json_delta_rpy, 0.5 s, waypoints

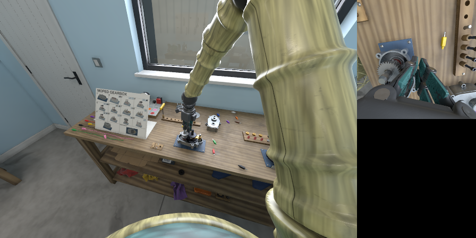R 707 -143 80, 1 0 -100, 68 -73 1, 6. Base. Camera 135 -11 618, 78 -10 -62, -13 -99 0

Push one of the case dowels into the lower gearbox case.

{"arm": {"position": {"x": 0.4, "y": -0.1, "z": -2.1}, "rotation": {"roll": -0.1, "pitch": 0.1, "yaw": 0.0}, "grip": 0.00}, "base": {"forward": 0.2, "left": 0.0, "turn_left": 0.0}}
